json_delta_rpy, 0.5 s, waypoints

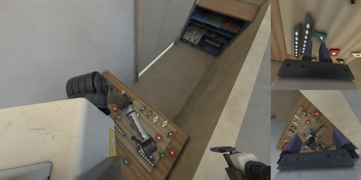R 480 -80 1244, 0 0 -100, 0 -100 0, 94. L 238 7 893, 0 1 -100, 70 71 0, 23. Base. Camera 170 63 1667, 8 46 -88, 99 -16 0

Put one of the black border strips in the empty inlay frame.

{"right": {"position": {"x": 0.1, "y": 0.1, "z": 0.0}, "rotation": {"roll": 0.1, "pitch": 0.0, "yaw": 0.0}}, "left": {"position": {"x": -5.8, "y": -41.3, "z": -15.1}, "rotation": {"roll": -0.3, "pitch": 0.1, "yaw": -6.4}}, "base": {"forward": 0.0, "left": -0.3, "turn_left": 0.0}}
